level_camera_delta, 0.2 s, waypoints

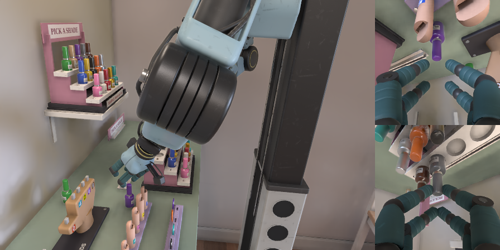R -68 329 850, -41 81 42, -71 0 -70, 10, tips 18 -13 131, 19 13 131, -19 6 128, -19 -6 128. L -151 414 623, -46 81 36, -63 0 -78, 21, tips 19 18 131, 19 -19 131, -19 -19 131, -19 20 131. Base. Camera 511, 2 37 93, 100 -6 0

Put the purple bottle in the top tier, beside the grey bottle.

R500501500500500500504t500497500i500503500m500503500r500497500 L500516500500500500487t500495500i500505500m500505500r500495500 B500501500
